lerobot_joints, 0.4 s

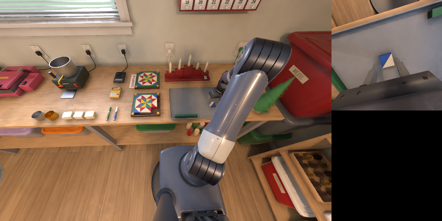R joints 28 45 86 0 49 -30, 479 -221 44, 1 0 -100, -3 100 0, 48. Torso joints 535. Base. Camera 11 150 687, 54 -2 -84, -5 -100 0
{"j1.pos": 28.0, "j2.pos": 45.0, "j3.pos": 85.6, "j4.pos": 0.3, "j5.pos": 49.0, "j6.pos": -29.7, "grip.pos": 44, "t1.pos": 535.1, "forward.pos": 0.0, "left.pos": 0.0, "turn_left.pos": 0.0}

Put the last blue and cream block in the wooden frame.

{"j1.pos": 28.0, "j2.pos": 46.6, "j3.pos": 85.6, "j4.pos": 0.3, "j5.pos": 47.5, "j6.pos": -29.2, "grip.pos": 44, "t1.pos": 535.0, "forward.pos": 0.0, "left.pos": 0.0, "turn_left.pos": 0.0}
